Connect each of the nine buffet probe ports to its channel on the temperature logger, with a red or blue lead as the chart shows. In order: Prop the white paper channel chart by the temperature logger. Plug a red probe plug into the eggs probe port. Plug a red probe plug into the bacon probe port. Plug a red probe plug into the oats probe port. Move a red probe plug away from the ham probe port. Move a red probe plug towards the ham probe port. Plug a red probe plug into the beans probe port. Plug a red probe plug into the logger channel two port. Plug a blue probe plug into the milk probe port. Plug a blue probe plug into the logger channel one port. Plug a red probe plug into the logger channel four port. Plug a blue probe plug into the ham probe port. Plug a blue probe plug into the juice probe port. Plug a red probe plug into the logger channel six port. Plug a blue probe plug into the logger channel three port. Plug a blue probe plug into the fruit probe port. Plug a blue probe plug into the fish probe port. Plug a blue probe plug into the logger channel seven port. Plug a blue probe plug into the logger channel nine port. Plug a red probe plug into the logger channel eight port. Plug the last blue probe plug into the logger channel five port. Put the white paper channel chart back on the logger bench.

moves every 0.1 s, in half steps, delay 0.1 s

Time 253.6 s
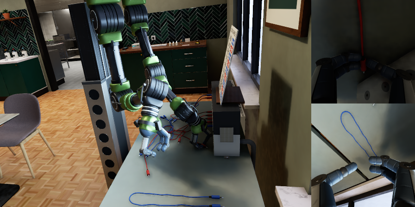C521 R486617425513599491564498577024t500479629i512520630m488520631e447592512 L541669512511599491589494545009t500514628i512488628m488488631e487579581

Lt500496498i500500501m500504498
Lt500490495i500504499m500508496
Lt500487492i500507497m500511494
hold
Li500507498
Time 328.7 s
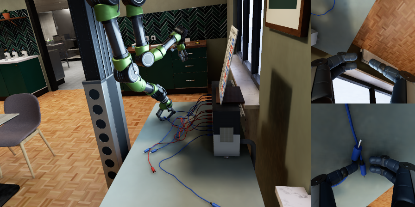C521 R496669606490599509406494465022t500481627i512520630m488520631e453563532 L542589689515599502473502596024t500521630i512480630m488480630e471565626

Rt500496504
hold
Rt500500504i500496501m500495500
Rt500502503
Rt500502502i500495500m500495499
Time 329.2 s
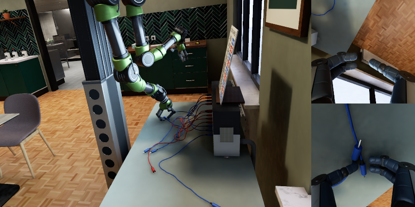C521 R496669606491599509406494465020t500482628i512519631m488518631e453563532 L542589689515599502473502596024t500521630i512480630m488480630e471565626

Rt500497502i500495500m500495500
Ri500495500m500495500
Ri500495500m500495500
Ri500496501m500495500
Ri500496501m500495500
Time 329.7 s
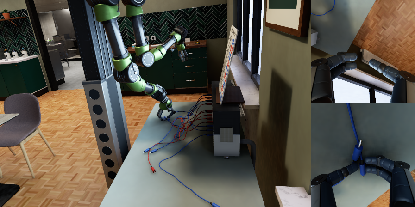C521 R496669606490599509406494465012t500482627i512511630m488511631e453563532 L542589689516599502473502596024t500521630i512480630m488480630e471565626

Ri500496501m500495500
Ri500496501m500495500
Ri500496501m500500499
Ri500496500m500501499
Rt500500501i500499499m500497498
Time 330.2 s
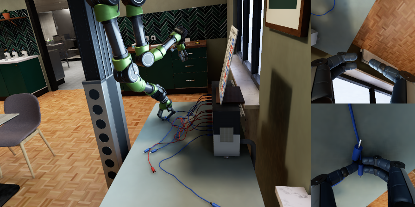C521 R495669606490599509406494465008t500481627i512506630m488507631e453563532 L542589689516599502473502596024t500521630i512480630m488480630e471565626

Rt500506498i500496497m500492496
Rt500511495i500492495m500488494
Rt500512494i500491495m500489494
Rt500511495
hold
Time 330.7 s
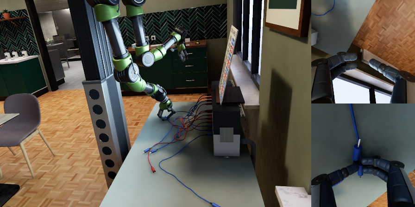C521 R495670606490599509407494465004t500483625i512504629m488505630e453563532 L542589689515599502473502596024t500521630i512480630m488480630e471565626

hold
hold
hold
R494506493
hold
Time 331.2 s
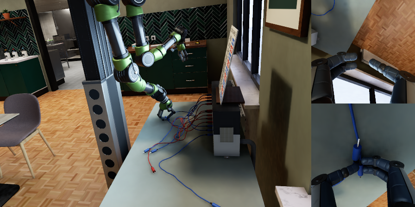C521 R495670606490599509407494465004t500483625i512504629m488505630e453563532 L542589689515599502473502596024t500521630i512480630m488480630e471565626

R494504493
R494502493
R494498493
R494496493
R495492495
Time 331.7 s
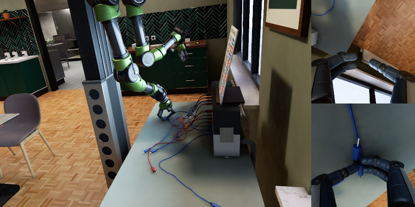C521 R495669606490599509407493465004t500484625i512505629m488505630e453563532 L542589689515599502473502596024t500521630i512480630m488480630e471565626

R495488497
R489484494
R478482491
R465478487
R453478481
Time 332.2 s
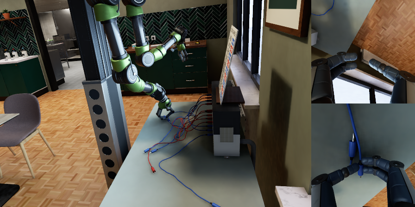C521 R493667605489599508407493465004t500484626i512505630m488505630e451564529 L542589689515599502473502596024t500521630i512480630m488480630e471565626

R447476481
R448478478
R462484486
hold
hold
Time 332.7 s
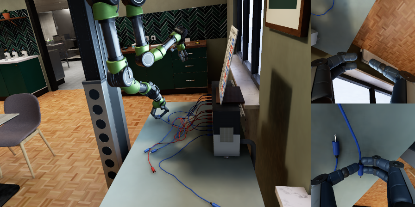C521 R484663602489599508407493465004t500484626i512505630m488505630e446565520 L542589689515599502473502596024t500521630i512480630m488480630e471565626

R496498499
hold
hold
R497484474500514500500
R497468447500528500500
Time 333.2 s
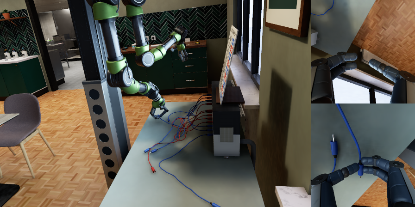C521 R484662601489599509406493466004t500484626i512505630m488505630e446565519 L542589689515599502473502596024t500521630i512480630m488480630e471565626

R497448417500544500500
R496436396502554500500
R496434384500560500500
R498436378500564500500
R503444371500568500500
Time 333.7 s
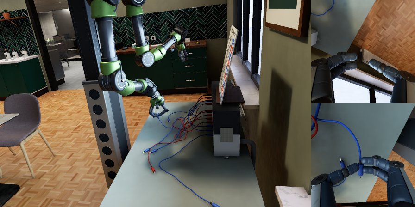C521 R483652584492599512400493497004t500484626i512505630m488505630e440564505 L542589689515599502473502596024t500521630i512480630m488480630e471565626

R508452363500570500500
R510460357498570498500
R514468354498570498500
R520476353498572498500
R526480355498572500500
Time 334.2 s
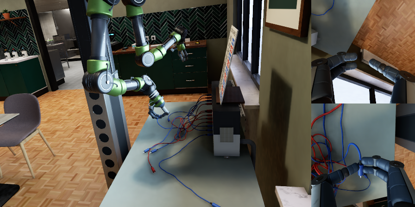C521 R486643553499599514413492548004t500484626i512505630m488505630e424559487 L542589689515599502473502596024t500521630i512480630m488480630e471565626

R533488360498572500500
R543494366498572500500
R550500373498572498500
R560506377498572498500
R569512383498570498500
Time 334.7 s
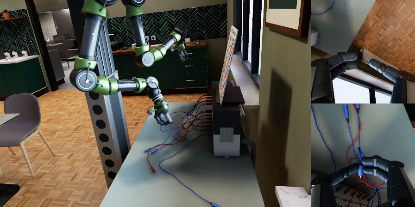C521 R494641529505599514443492581004t500484626i512505630m488505630e411556494 L542589689516599502473502596024t500521630i512480630m488480630e471565626

R579518391498568500500
R591524407500562500500
R601530425500556500500
R608536442500548500500
R612540458502542502500
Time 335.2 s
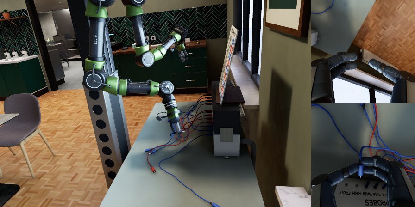C521 R511646510510599511483491598004t500484626i512505630m488505630e418561512 L542589689516599502473502596024t500521630i512480630m488480630e471565626

R609542466502538502500
R604542472502534500500
R587540477502524500500
R572538481500516500500
R554534486
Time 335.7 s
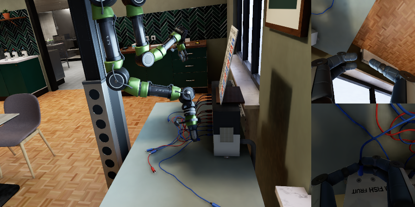C521 R532655504512599510507489599004t500484626i512505630m488505630e444565516 L542589689515599502473502596024t500521630i512480630m488480630e471565626

R543530489
R527522494
R518514496
hold
R503504497
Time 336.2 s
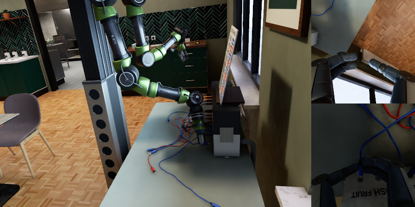C521 R539660502512599509509490599004t500484626i512505630m488505630e456564515 L542589689515599502473502596024t500521630i512480630m488480630e471565626

hold
R498500498
hold
hold
hold
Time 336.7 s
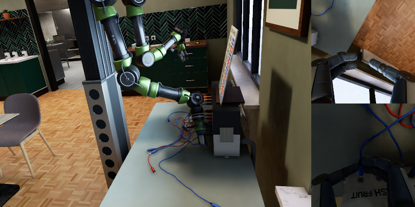C521 R540660502512599509509490599004t500484626i512505630m488505630e457564515 L542589689515599502473502596024t500521630i512480630m488480630e471565626

hold
R507504496500498498500
R515506495
R521506493
R521502493500498500500
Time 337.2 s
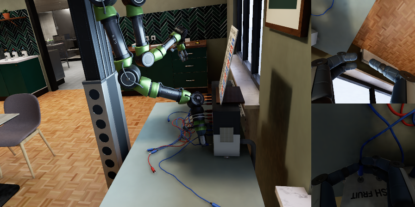C521 R541661502513599509508490599004t500484626i512505630m488505630e458564515 L542589689515599502473502596024t500521630i512480630m488480630e471565626

R519500494
R520498496
hold
R510498498
hold
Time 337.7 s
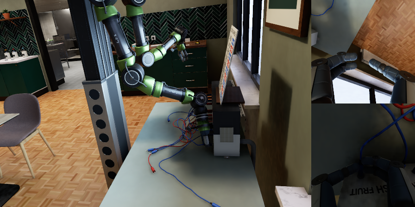C521 R545661501512599509507490599004t500484626i512505630m488505630e463563515 L542589689516599502473502596024t500521630i512480630m488480630e471565626

hold
hold
R510498498t500513493i500489493m500487492
R520496496t500514492i500488492m500486491
R528494496
R532492495
